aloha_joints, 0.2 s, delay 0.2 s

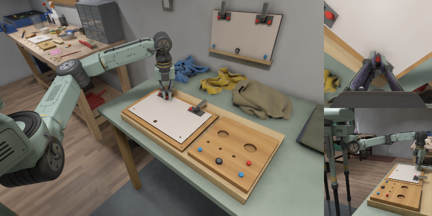R joints -36 97 81 88 -96 -99 98, 775 -78 78, 0 1 -100, -48 87 1, 11. Torso joints 618. Base. Camera 147 -447 571, 66 43 -62, 47 -87 -10
[-0.633, 1.686, 1.418, 1.542, -1.677, -1.733, 1.710, 0.09, 0.618, 0.000, 0.000, 0.000]

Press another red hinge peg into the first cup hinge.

[-0.631, 1.676, 1.435, 1.544, -1.671, -1.719, 1.710, 0.05, 0.617, 0.000, 0.000, 0.000]
